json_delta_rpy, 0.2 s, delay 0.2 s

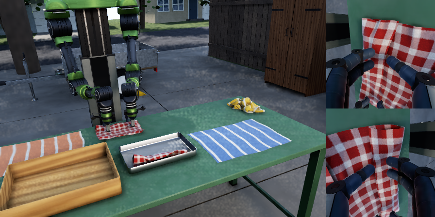R 471 -78 37, -56 0 -83, -83 5 55, 19, tips 0 -19 145, 12 17 147, -12 17 146. L 480 61 39, -55 0 -83, 83 0 -55, 19, tips 0 19 145, 12 -18 146, -12 -17 147. Base. Camera 1791 -231 673, -86 33 -39, 38 92 -5

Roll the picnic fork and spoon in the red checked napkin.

{"right": {"position": {"x": 11.5, "y": 0.2, "z": 5.3}, "rotation": {"roll": 0.2, "pitch": -6.7, "yaw": 0.0}, "grip": 0.24, "thumb": {"thumb_x": 0.0, "thumb_y": -2.6, "thumb_z": 0.0}, "index": {"index_x": 0.0, "index_y": 2.5, "index_z": 0.0}, "middle": {"middle_x": 0.0, "middle_y": 2.4, "middle_z": 0.0}}, "left": {"position": {"x": 11.1, "y": -0.6, "z": 5.2}, "rotation": {"roll": 0.2, "pitch": -6.8, "yaw": 0.0}, "grip": 0.24, "thumb": {"thumb_x": 0.0, "thumb_y": 2.7, "thumb_z": 0.0}, "index": {"index_x": 0.0, "index_y": -2.6, "index_z": 0.0}, "middle": {"middle_x": 0.0, "middle_y": -2.6, "middle_z": 0.0}}}
